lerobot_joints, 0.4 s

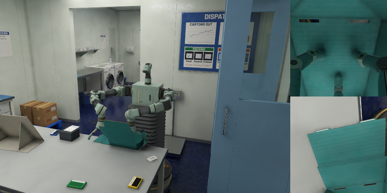R joints 92 32 -102 80 -115 95 60, 576 -205 824, 1 0 -100, -75 66 -1, 142, tips 0 -109 127, 94 54 130, -97 57 127. L joints 93 13 -105 76 -111 91 67, 558 45 817, 0 0 -100, 85 52 0, 55, tips 0 35 146, 31 -18 146, -31 -18 146. Torso joints 281. Base. Camera 1994 648 1619, -91 -31 -26, -33 94 1
{"right_j1.pos": 92.0, "right_j2.pos": 32.3, "right_j3.pos": -102.0, "right_j4.pos": 80.4, "right_j5.pos": -115.5, "right_j6.pos": 94.8, "right_j7.pos": 60.2, "right_grip.pos": 100, "right_thumb_x.pos": 0.0, "right_thumb_y.pos": -108.8, "right_thumb_z.pos": 127.1, "right_index_x.pos": 94.2, "right_index_y.pos": 54.2, "right_index_z.pos": 129.6, "right_middle_x.pos": -97.0, "right_middle_y.pos": 57.1, "right_middle_z.pos": 126.7, "left_j1.pos": 93.0, "left_j2.pos": 13.0, "left_j3.pos": -105.3, "left_j4.pos": 76.4, "left_j5.pos": -110.9, "left_j6.pos": 91.4, "left_j7.pos": 66.5, "left_grip.pos": 39, "left_thumb_x.pos": 0.0, "left_thumb_y.pos": 35.5, "left_thumb_z.pos": 146.4, "left_index_x.pos": 30.6, "left_index_y.pos": -18.3, "left_index_z.pos": 146.3, "left_middle_x.pos": -31.0, "left_middle_y.pos": -18.2, "left_middle_z.pos": 146.1, "t1.pos": 281.1, "forward.pos": 0.0, "left.pos": 0.0, "turn_left.pos": 0.0}

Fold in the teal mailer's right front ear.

{"right_j1.pos": 92.9, "right_j2.pos": 49.0, "right_j3.pos": -102.5, "right_j4.pos": 99.0, "right_j5.pos": -119.0, "right_j6.pos": 95.6, "right_j7.pos": 71.7, "right_grip.pos": 100, "right_thumb_x.pos": 0.0, "right_thumb_y.pos": -109.2, "right_thumb_z.pos": 126.8, "right_index_x.pos": 95.7, "right_index_y.pos": 54.7, "right_index_z.pos": 128.5, "right_middle_x.pos": -96.1, "right_middle_y.pos": 54.9, "right_middle_z.pos": 128.7, "left_j1.pos": 92.0, "left_j2.pos": 12.9, "left_j3.pos": -105.6, "left_j4.pos": 76.3, "left_j5.pos": -111.4, "left_j6.pos": 90.6, "left_j7.pos": 67.1, "left_grip.pos": 43, "left_thumb_x.pos": 0.0, "left_thumb_y.pos": 36.0, "left_thumb_z.pos": 146.9, "left_index_x.pos": 31.3, "left_index_y.pos": -19.6, "left_index_z.pos": 147.6, "left_middle_x.pos": -37.1, "left_middle_y.pos": -19.7, "left_middle_z.pos": 147.6, "t1.pos": 280.7, "forward.pos": -0.1, "left.pos": 0.0, "turn_left.pos": 0.0}
